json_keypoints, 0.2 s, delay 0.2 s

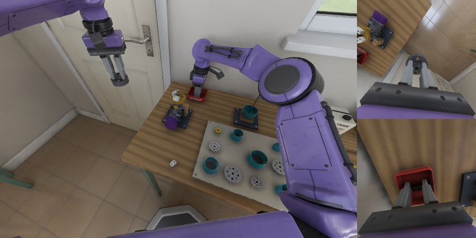R 647 -174 20, 0 0 -100, -89 46 0, 30. L 554 147 210, 0 0 -100, 0 100 0, 21. Base. Head -7 50. Camera 127 -9 454, 64 -8 -77, -12 -99 0
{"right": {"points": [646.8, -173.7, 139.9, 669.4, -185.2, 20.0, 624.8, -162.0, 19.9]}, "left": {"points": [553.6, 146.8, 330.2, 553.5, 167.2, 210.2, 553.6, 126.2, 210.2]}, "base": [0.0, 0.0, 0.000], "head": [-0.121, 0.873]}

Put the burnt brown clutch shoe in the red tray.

{"right": {"points": [645.8, -174.0, 147.6, 671.2, -186.9, 27.7, 621.4, -160.9, 27.5]}, "left": {"points": [553.4, 146.7, 330.6, 553.4, 156.7, 210.6, 553.4, 136.7, 210.6]}}
